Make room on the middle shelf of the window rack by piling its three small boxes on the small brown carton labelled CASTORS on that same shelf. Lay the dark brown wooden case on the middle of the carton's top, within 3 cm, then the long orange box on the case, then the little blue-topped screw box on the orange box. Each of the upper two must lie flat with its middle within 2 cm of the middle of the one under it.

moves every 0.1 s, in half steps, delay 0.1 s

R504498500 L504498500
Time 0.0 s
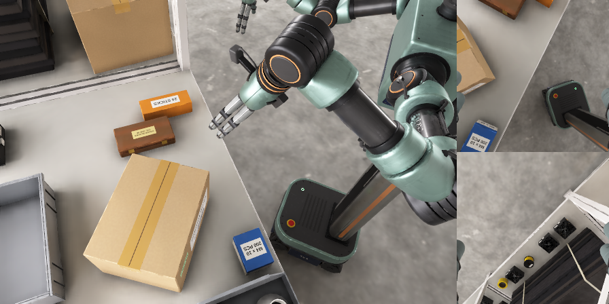C556 R531699548500600500460500408126t500425646i512574647m488574647e600667518 L516621359478590538570487571126t500575645i512426647m488426647e593607308

L506498502
L507500504501500498500
L509502508502498497500
L511504512504498493500
L514504519509498489500
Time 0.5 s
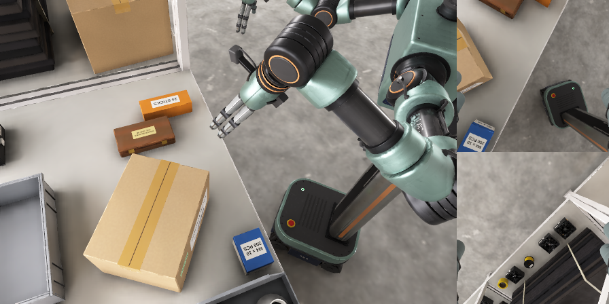C556 R531699548500600500460500408126t500425646i512574647m488574647e600667518 L517621360480590539569485571126t500575645i512426647m488426647e593606308

L517506522511496486500
L519508526512494481500
L521508530513494480500
L525506535515494476500
L529506537517494473500
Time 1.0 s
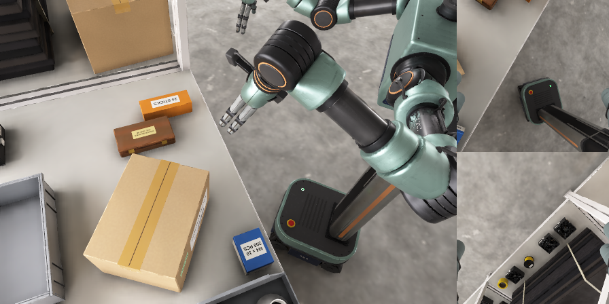C556 R531699547500600500460500408126t500425646i512574647m488574647e600667518 L520623365490588546563470571126t500575645i512426647m488426647e592606309

L532506539518492468500
L533504542521490463500
L535502546521488459500
L534498547522486455500
L534494547518486452500
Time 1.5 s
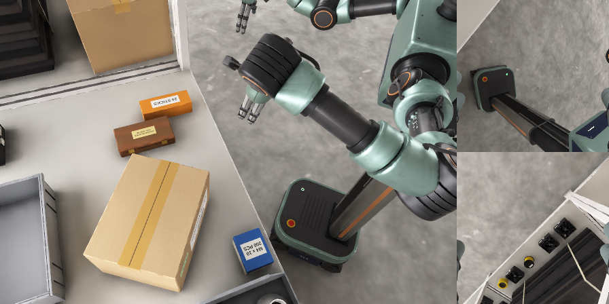C556 R531699548500600500460500408126t500425646i512574647m488574647e600667518 L527625376511579561544442568126t500575645i512426647m488426647e590605310

L534488547519486448500
L534484547521486445500
L531478548522484438500
L524476544519484436500
L517470541517484432500
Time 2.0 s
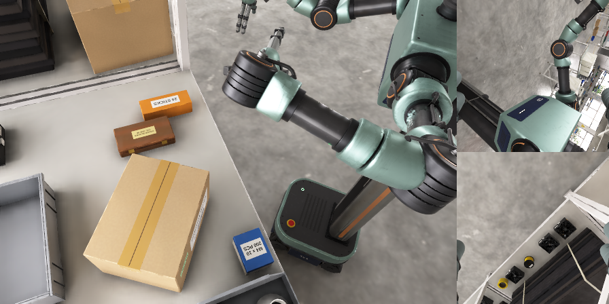C556 R531699548500600500460500408126t500425646i512574647m488574647e600667518 L535620390537552577496418557126t500575645i512426647m488426647e586603312

L511466538518484431500
L505462536517484428500
L496462533518486424500
L486460529516488418500
L476460523516488418500
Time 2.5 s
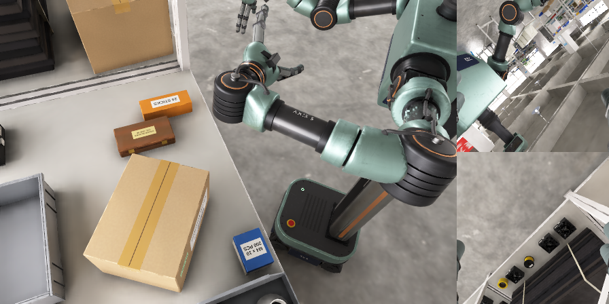C556 R531699548500600500460500408126t500425646i512574647m488574647e600667518 L536612399546515587443429542126t500575645i512426647m488426647e582602315

L464462520516488418500
L454468513518490419500
L445472508518492419500
L436478504520490423500
L425486502521488426500
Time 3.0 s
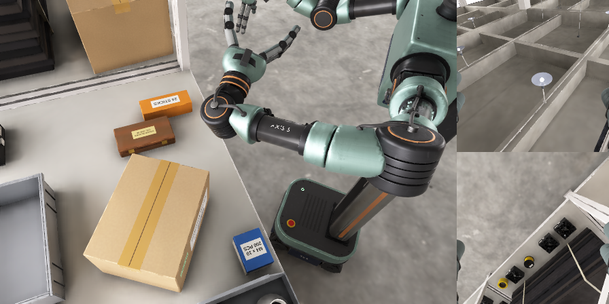C556 R531699548500600500460500408126t500425646i512574647m488574647e600667518 L522602403530467590405488528126t500575645i512426647m488426647e577602318

L421498502523484434500
L413508502520480442500
L409518502518476445500
L410528500515474450500
L412538497514472452500
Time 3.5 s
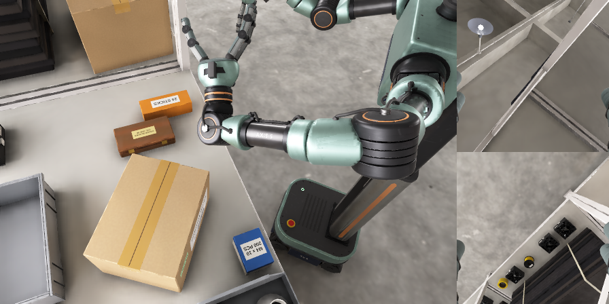C556 R531699548500600500460500408126t500425646i512574647m488574647e600667518 L499603403491445583408537514126t500575645i512426647m488426647e570600324

L413548492513470454500
L418558488512470455500
L423568487511470457500
L430574484509472456500
L438578482508472458500
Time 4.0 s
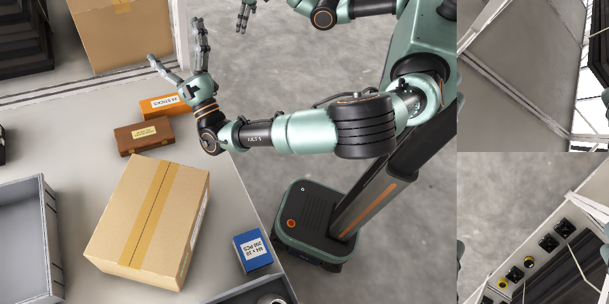C556 R531699548500600500460500408126t500425646i512574647m488574647e600667518 L475619399450448569428569499126t500575645i512426647m488426647e563599332

L446582477507472459500
L453586477506472461500
L461586475505474465500
L467588474505474465500
L474584474504476467500
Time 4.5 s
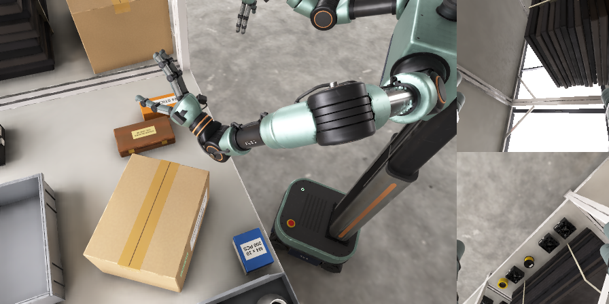C556 R531699548500600500460500408126t500425646i512574647m488574647e600667518 L462639394423465553454588491126t500575645i512426647m488426647e556601339

L481580474503478469500
L488578474501478472500
L493570477502480475500
L497568479502482478500
L499560478501484479500
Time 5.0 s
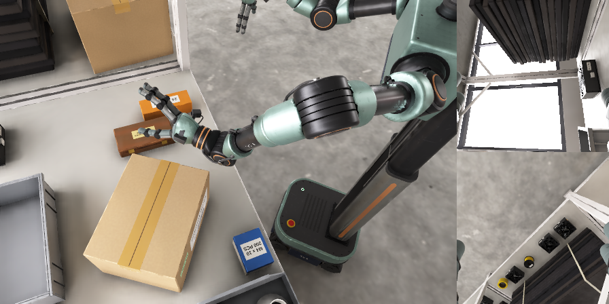C556 R531699548500600500460500408126t500425646i512574647m488574647e600667518 L456663386407487534482598488126t500575645i512426647m488426647e552604345

L500552481502486482500
L503544483501488484500
L505538484501488487500
L507530488500490488500
L507522493500494493500
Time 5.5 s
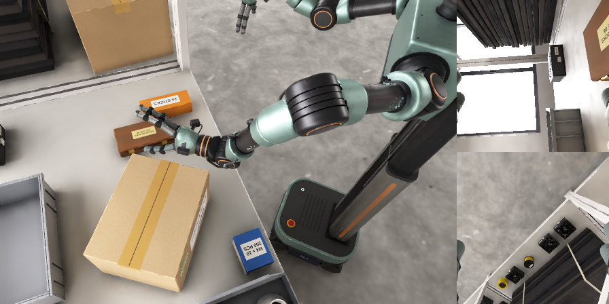C556 R531699548500600500460500408126t500425646i512574647m488574647e600667518 L455676381403501523498599488126t500575645i512426647m488426647e549607348

L505514496500496496500
L504506498
L503500499
hold
hold
hold
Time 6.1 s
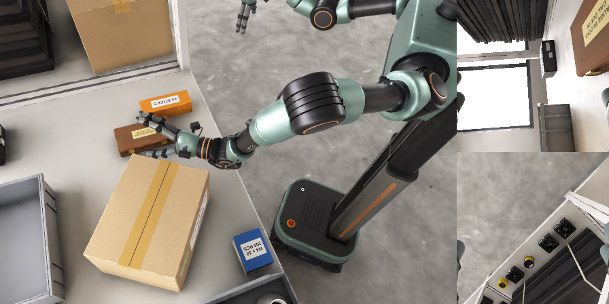C556 R531699548500600500460500408126t500425646i512574647m488574647e600667518 L455680380402504521501599489126t500575645i512426647m488426647e548608350

hold
L504496500
L507494500
hold
L506494502
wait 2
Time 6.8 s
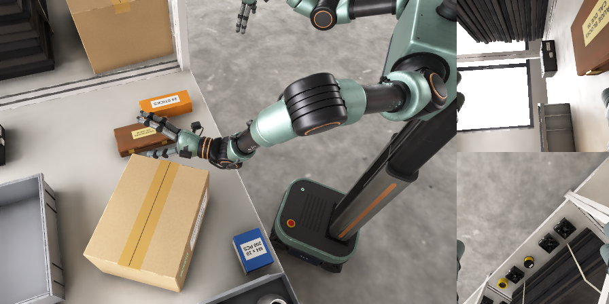C556 R531699548500600500460500408126t500425646i512574647m488574647e600667518 L456679380402504521501599488126t500575645i512426647m488426647e548607349

hold
L503496502501500498500
L502494504504502498500
L505490508508504495500
L503486514511506493500
L504482519517508492500
L506480525521510489500
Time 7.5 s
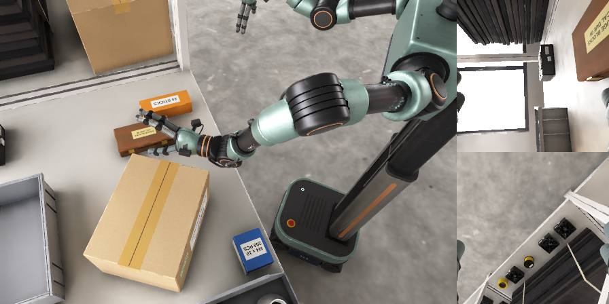C556 R531699548500600500460500408126t500425646i512574647m488574647e600667518 L456678381403506523504600493126t500575645i512426647m488426647e549606348

L508476529525514487500
L510474530528514482500
L513470532532516480500
L515466536533516478500
L519464538532516475500
